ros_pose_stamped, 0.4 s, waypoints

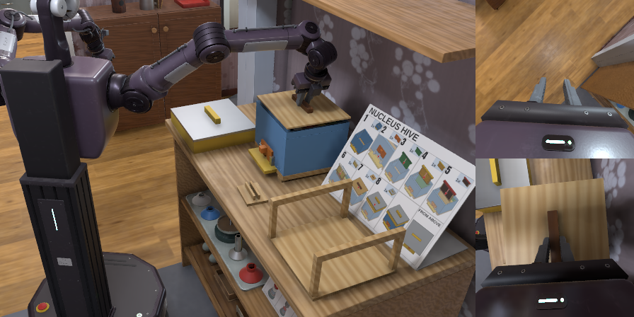R 191 -738 228, 40 18 -90, 42 -91 0, 19. L 687 91 96, 38 -14 -92, -34 -94 0, 34. Base. Camera -1256 -646 900, 85 7 -53, 9 -100 1
right_pose: {position: {x: 0.1905, y: -0.7380, z: 0.2284}, orientation: {x: -0.951, y: -0.212, z: -0.220, w: 0.047}}
right_gripper: {position: 0.0194}
left_pose: {position: {x: 0.6872, y: 0.0909, z: 0.0964}, orientation: {x: 0.964, y: -0.169, z: 0.202, w: 0.035}}
left_gripper: {position: 0.0338}
base: {forward: 0.0000, left: 0.0000, turn_left: 0.000}

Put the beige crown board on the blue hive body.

right_pose: {position: {x: 0.1927, y: -0.7370, z: 0.2154}, orientation: {x: -0.951, y: -0.212, z: -0.221, w: 0.048}}
right_gripper: {position: 0.0000}
left_pose: {position: {x: 0.6873, y: 0.0911, z: 0.0965}, orientation: {x: 0.964, y: -0.169, z: 0.202, w: 0.035}}
base: {forward: -0.0001, left: -0.0001, turn_left: 0.000}
